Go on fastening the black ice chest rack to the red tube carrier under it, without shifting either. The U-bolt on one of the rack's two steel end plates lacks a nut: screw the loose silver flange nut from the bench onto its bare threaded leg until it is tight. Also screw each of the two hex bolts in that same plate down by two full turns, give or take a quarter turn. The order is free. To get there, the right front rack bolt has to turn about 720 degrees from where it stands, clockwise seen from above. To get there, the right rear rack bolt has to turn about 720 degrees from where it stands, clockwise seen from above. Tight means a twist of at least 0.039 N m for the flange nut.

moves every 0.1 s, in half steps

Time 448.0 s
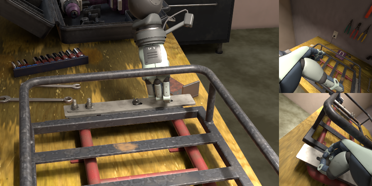C530 R522624460520598509500509400000t514530590i516546592m506537558r491534552e546530520 L565532400429553546544483588080t513510603i518411604m503411605r489410602e675523397

Rt502511494i502488492m500500499
hold
Rt503512493i503487491r500500499
hold
Rt503513492i503486490m500500499
hold
Rt503515491i503485489r500501499
hold
Rt503516490i503484488
hold
Ri503483487m500501499
Rt503517489i503482487
hold
Rt504518488i504481485r500500499
hold
Rt504519487m500500499
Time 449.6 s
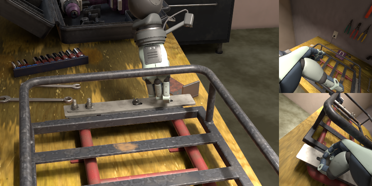C530 R522624460520598509500509400000t514530590i516546592m506538555r491535549e546530520 L565532400429553546544483588080t513510603i518411604m503411605r489410602e675523397

Rt504520487i504480484
hold
Rt504521485i505479482r500500499
hold
Rt504522484i505478481m500500499
hold
Rt505523483i506478480r500501499
hold
Rt505523482i506477479
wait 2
R502500504500502502500
R502502504500504502500
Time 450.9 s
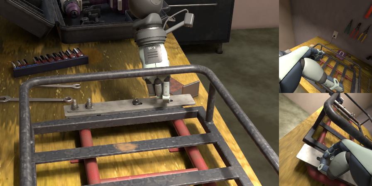C530 R522624460519598509500509400000t514531591i516547593m506538554r491536547e546530520 L565532400429553546544483588080t513510603i518411604m503411605r489410602e675523397

R502504504500506500500
R502504504500506500500
R502504504500510500500
R502506504500514500500
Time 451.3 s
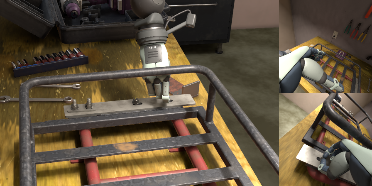C530 R522624460519598507495509401000t514531590i516547593m506538554r491536547e547529521 L565532400429553546544483588080t513510603i518411604m503411605r489410602e675523397

R502506504500516500500
R500506504500516500500
R500506504500516498500
R500506504500518498500
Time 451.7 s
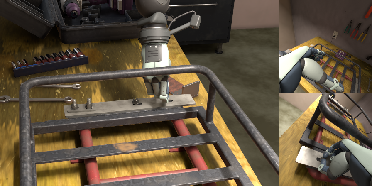C530 R522624460520598505485508401000t513531590i516547593m506538554r491536547e547528522 L565532400429553546544483588080t513510603i518411604m503411605r489410602e675523397

R502506504502518500500
R502504504502518500500
R502506504500520500500
R502506504500520500500
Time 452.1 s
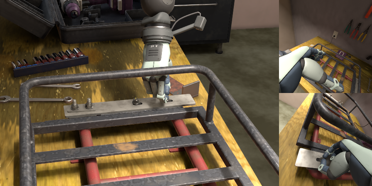C530 R522624460521598502470508405000t513531590i516547592m506538554r491536547e549526522 L565532400429553546544483588080t513510603i518411604m503411605r489410602e675523397

hold
R502506504502506500500
hold
Rt507524482m500500499
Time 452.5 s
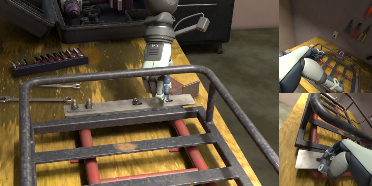C530 R521624460521598501465509407000t513531590i516547593m506538554r491536547e549525522 L565532400429553546544483588080t513510603i518411604m503411605r489410602e675523397

R502506504500502498500
R502506504500510498500
R502506504500520500500
R502506504500528500500
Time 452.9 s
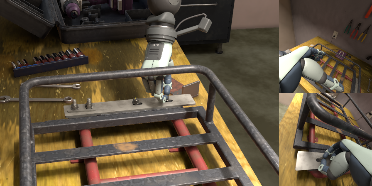C530 R521624460521598499456508410000t512531590i516547593m506538553r491536547e550525522 L565532400429553546544483588080t513510603i518411604m503411605r489410602e675523397

R502506504500532500500
R502506504502534500500
R502506504502538498500
R504506504500540498500
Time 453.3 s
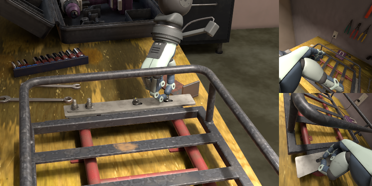C530 R521624460520598494434509425000t512531591i516546592m506538553r491536547e553522521 L565532400429553546544483588080t513510603i518411604m503411605r489410602e675523397

R504506504500540500500
R504506502502538500500
R504506502502538500500
R506506500500538500500
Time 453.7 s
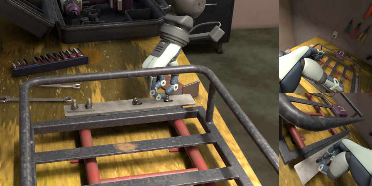C530 R521624461517598488416509447000t512531590i516546592m506538553r491536547e557520517 L565531400429553546544483588080t513510603i518411604m503411605r489410602e675523397

R506506500500538500500
R506506500500538500500t508524481i506478480
R506506500500538498500
R506506498500538498500
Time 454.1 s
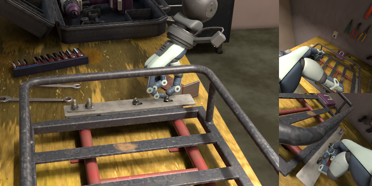C530 R521624461514598484404509473000t512531591i516546592m506538553r491536547e561519512 L565532400429553546544483588080t513510603i518411604m503411605r489410602e675523397

R506506498500538500500
R506506498500536500500
R504506496500530498500
R504506496500518498500
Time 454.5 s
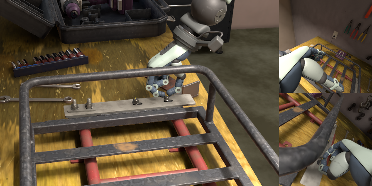C530 R521624461509598481400509497000t512531591i516545592m506538553r491536547e565519506 L565531400429553546544483588080t513510603i518411604m503411605r489410602e675523397

hold
Rt509524481i506479482
hold
Rt507520486i504483487
R502502494t502507496i501493496
Rt499500500i500501500
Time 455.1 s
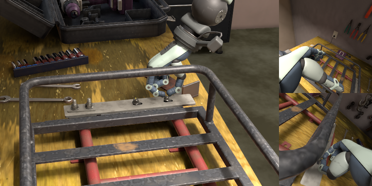C530 R521624461509598482400509498000t513530591i516545592m506538553r491536547e565519505 L565532400429553546544483588080t513510603i518411604m503411605r489410602e675523397

R502500496t500499500
R502500496t500499500
Rt501498500i500502500
Rt501496500i500504500
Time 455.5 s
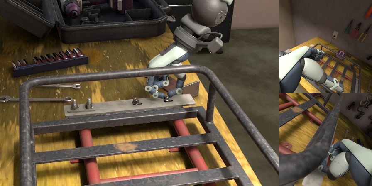C530 R521624460509598481400509498001t512529591i516547592m506538553r491536547e565519505 L565532400429553546544483588080t513510603i518411604m503411605r489410602e675523397

Rt501493500i499508500m500499503r500499502
R500498502500498500500t501494500i499507500m500499506r500499504 L502498504
R500498502500486500500t501498500m500499506r500499504
R500500502500472500500m500500505r500499505
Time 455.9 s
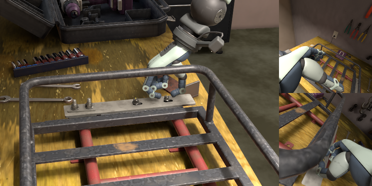C530 R521624460510598482401509493010t514523591i515554592m506536558r491535550e565519506 L565532400429553546544483588080t513510603i518411604m503411605r489410602e675523397

R500500502498458500500t501501500m499500504r500499504
R500498502498446500500r500499504
R500498502498438502500m500500502
R500498500500436502500
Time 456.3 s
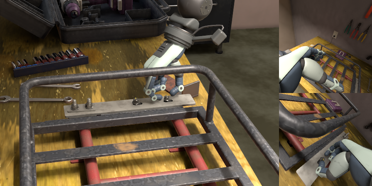C530 R522624460517598488413509451009t514524591i515555592m505536562r491534555e559519514 L565531400429553546544483588080t513510603i518411604m503411605r489410602e675523397

R500498500500436500500
R500498500500436500500
R500498500500440500500
R500498500500446500500
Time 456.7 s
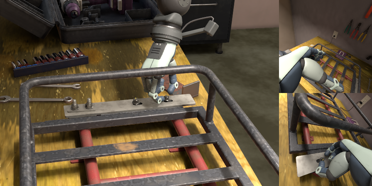C530 R522624460521598497445509417009t514524591i515555592m506536562r491534555e552522521 L565532400429553546544483588080t513510603i518411604m503411605r489410602e675523397

R502498500498458500500
R502500500498472500500
R502500502500486500500
hold
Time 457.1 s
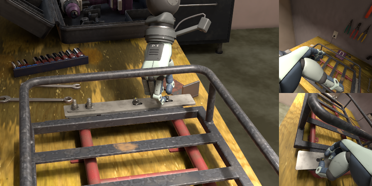C530 R522624460521598500461509408009t514524591i515555592m506536562r491534555e550525522 L565532400429553546544483588080t513510603i518411604m503411605r489410602e675523397

hold
R502498500500492500500
R502498500500484500500
R500500502500476500500
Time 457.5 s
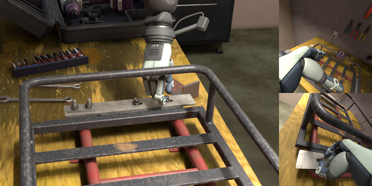C530 R522624460521598502469509405009t514524591i515555592m506536562r491534555e549526522 L565531400429553546544483588080t513510603i518411604m503411605r489410602e675523397

R500500502500470500500
R502500500500468500500
R504498500498468500500
R504498500498468500500
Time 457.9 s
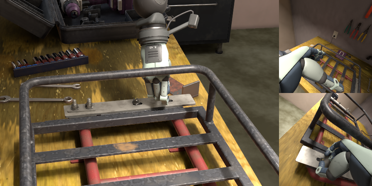C530 R522624459520598507493509401009t514524591i515555592m506536562r491534555e547529521 L565532400429553546544483588080t513510603i518411604m503411605r489410602e675523397

R502498502500470500500
R502500502500478500500
R502500502500486500500
R502498502500492500500
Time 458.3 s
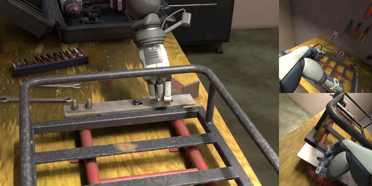C530 R522624460519598510508509401009t514524591i515555592m506536562r491534555e546531520 L565532400429553546544483588080t513510603i518411604m503411605r489410602e675523397

hold
hold
hold
R500502502t500503500i500497500
Rt500505500i500495500
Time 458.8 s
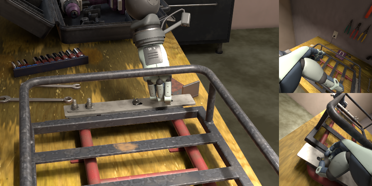C530 R522624460519598510509509401007t514525591i515553592m506536562r491534555e545532520 L565531400429553546544483588080t513510603i518411604m503411605r489410602e675523397

R500500504
Ri501495500
Ri501495500
Rt500501500i501495500
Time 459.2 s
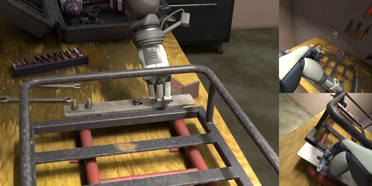C530 R522624460519598510508509401001t515529591i516548592m506536562r491534555e545532520 L565532400429553546544483588080t513510603i518411604m503411605r489410602e675523397

Rt500503500i500499500
R502500502t500504500
Rt500504500
Rt501503498i501495498
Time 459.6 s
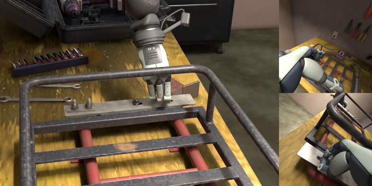C530 R522624460519598510508509401000t514531591i515548592m506536562r491534555e545532520 L565531400429553546544483588080t513510603i518411604m503411605r489410602e675523397

R502500502500504500500i501494497m500500499r500500499
R502500502500510500500i501493497m500500498r500500498
R502498502500512500500t500504498
R502498504500512500500m500500498r500500498
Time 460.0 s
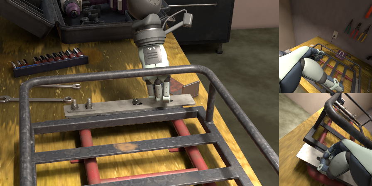C530 R522624460520598509502509400000t514530591i516546592m506536560r491534554e546531520 L565532400429553546544483588080t513510603i518411604m503411605r489410602e675523397

Rt501506497i501493496
hold
Rt502508496i502491495m500500499
Rr500501499
Rt502509495i502490494m500500499
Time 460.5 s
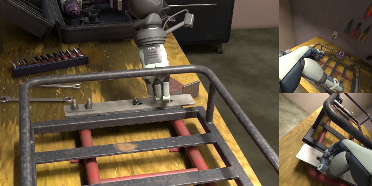C530 R521624460520598509499509400000t515530591i516547592m506536559r491534553e546530520 L565532400429553546544483588080t513510603i518411604m503411605r489410602e675523397

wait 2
Rt502511494i502488493m500500499r500500499
hold
Ri502487492
Rt502512493i502487491
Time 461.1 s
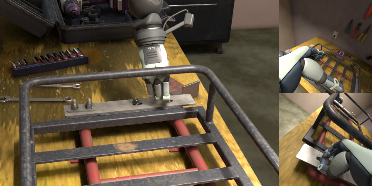C530 R521624460520598509499509400000t515531591i516547593m506536558r491535551e546530521 L565532400429553546544483588080t513510603i518411604m503411605r489410602e675523397

hold
Rt502514492i502486490m500501499r500500499
hold
Rt502515491i503485489
hold
Rt503516490i504484488m500500499
hold
Rt503517489i504483487r500500499
hold
Rt503518488i504482486m500500499
hold
Rt504519487i505481485r500501499
hold
Rt504520486i505480484
hold
Rt504521485i505479482m500500499
hold
Rt504522484i505478481
hold
Rt504523483i505477480r500500499
hold
Rt505524482i506477479m500500499
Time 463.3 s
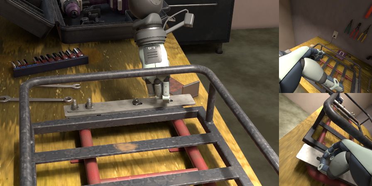C530 R522624460520598509500509400000t514531591i516547593m506537554r491536547e546530521 L565532400429553546544483588080t513510603i518411604m503411605r489410602e675523397

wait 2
R502502504500502500500
R502504504500506500500
R502506504500508500500
R502506504500508500500
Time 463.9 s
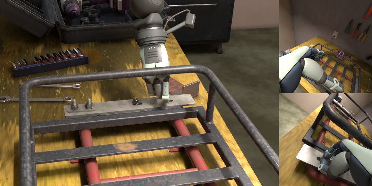C530 R522624460520598508496509400000t514531591i515547593m506537553r491536547e546530521 L565531400429553546544483588080t513510603i518411604m503411605r489410602e675523397

R502508504500512500500
R502508506500514500500
hold
hold
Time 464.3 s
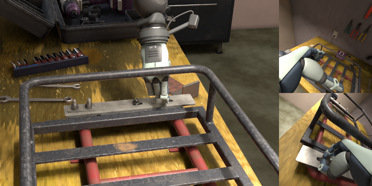C530 R522624460520598506489508401000t513531591i515547593m506537553r491536547e547529521 L565532400429553546544483588080t513510603i518411604m503411605r489410602e675523397

hold
R502508506502512500500
R502508506502522500500
R502508506500518500500
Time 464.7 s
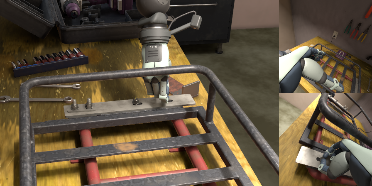C530 R522624460520598505481508402000t513531591i515547593m506537553r491536547e548528521 L565532400429553546544483588080t513510603i518411604m503411605r489410602e675523397

hold
hold
R502508506502510498500
R502508506502518498500
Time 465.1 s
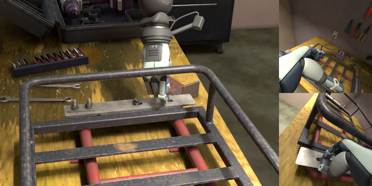C530 R522624460521598503476508403000t513531591i515547593m506537553r491536547e548527522 L565532400429553546544483588080t513510603i518411604m503411605r489410602e675523397

R502508506502514500500
hold
hold
R502508506500510498500
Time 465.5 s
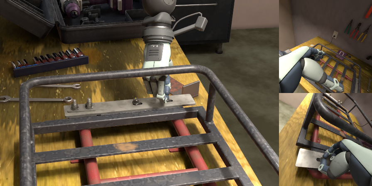C530 R522624460520598502471508405000t513531591i515547593m506537553r491536547e549526522 L565532400429553546544483588080t513510603i518411604m503411605r489410602e675523397

R502508506500518498500
hold
R502508506502506500500
hold
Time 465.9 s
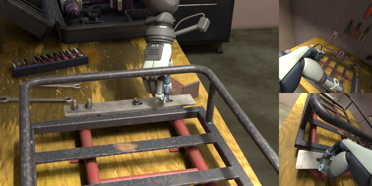C530 R522624460521598500464508407000t513531591i515547593m506537553r491536547e549525522 L565532400429553546544483588080t513510603i518411604m503411605r489410602e675523397

hold
R502508506500508498500
R502508506500516498500e498502504
R502508506502522500500e502498502
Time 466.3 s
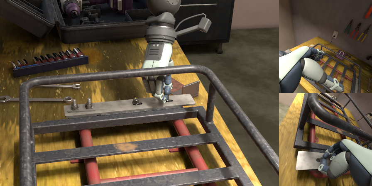C530 R522624460521598499458508409000t513531591i515547593m506537553r491536547e549525523 L565532400429553546544483588080t513510603i518411604m503411605r489410602e675523397

R502508506502522500500e504498496
hold
hold
hold
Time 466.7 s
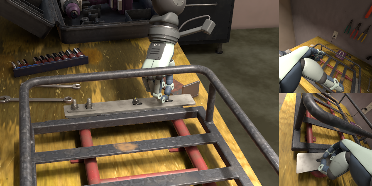C530 R522624460521598497450508414000t513531591i515547593m506537553r491536547e550524523 L565532400429553546544483588080t513510603i518411604m503411605r489410602e675523397

R502508506502512498500
R502508506502522498500
R502506506500528500500
R502506506500532500500
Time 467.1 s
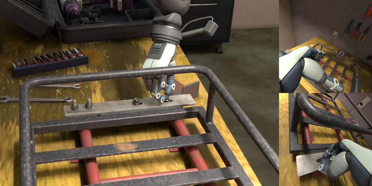C530 R522624460520598495440508421000t513531591i515547593m506537553r491536547e552523522 L565531400429553546544483588080t513510603i518411604m503411605r489410602e675523397

R502508506502536500500
R504508506502538498500t508524481i507476478r500501499
R504508506500540498500
R504508504500540500500
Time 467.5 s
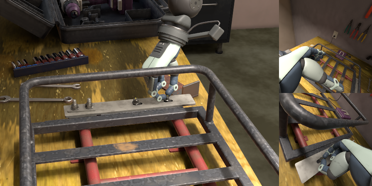C530 R521624460518598489420508440000t513531591i515547593m506537553r491536547e555521519 L565531400429553546544483588080t513510603i518411604m503411605r489410602e675523397

R506508504502538500500
R506506502502538498500
R506506500500540498500
R506506500500540498500
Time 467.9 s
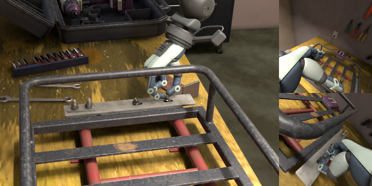C530 R521624461515598485406509466000t513531591i515546592m506537553r491537546e560519513 L565531400429553546544483588080t513510603i518411604m503411605r489410602e675523397

R506506498500538500500
R506506496500536500500
R506506496500532498500
R504506496500524498500
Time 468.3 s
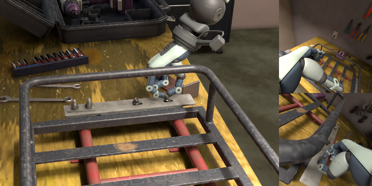C530 R521624461510598482401508489000t513531591i515546592m506537553r491537546e564519507 L565531400429553546544483588080t513510603i518411604m503411605r489410602e675523397

R504506496500514500500 L500500502
hold
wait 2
R502504496t506520487i505482486
R502502498t502507496i501493496
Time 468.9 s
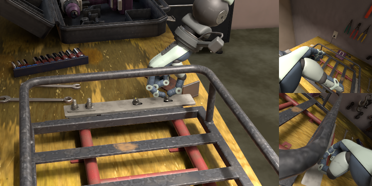C530 R521624461509598481400508498000t513531591i516546592m506537553r491537546e565519506 L565531400429553546544483588080t513510603i518411604m503411605r489410602e675523397

Rt500499500i500501500
hold
Rt500499500
R502500498t501498500i500502500
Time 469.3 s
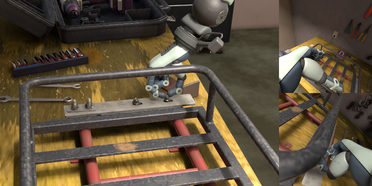C530 R521624461509598481400509498000t513530590i516547592m506537553r491537546e565519506 L565532400429553546544483588080t513510603i518411604m503411605r489410602e675523397

Rt501496500i500504500
R502500500500496500500t501492501i499509500m500499503r500499502
R500498502500482500500t501494500i499507500m500500505r500499504
R500498502500466500500t501497500m500499506r500499504
